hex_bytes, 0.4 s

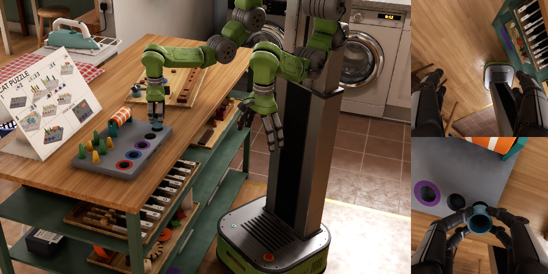R -180 940 1650, 0 100 0, 3 0 100, 19, tips 19 -17 146, 18 19 146, -18 20 146, -18 -19 146. L 171 790 1286, 0 100 0, -58 0 82, 126, tips 18 74 147, 18 -74 147, -18 -74 147, -18 74 147. Base. Camera 1016, 0 53 85, 100 -1 0

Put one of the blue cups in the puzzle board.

826805883800800800F7880080080080D7F480180D80280780D7FE801800800800800800800000800800800800800800800800800800800800800800800
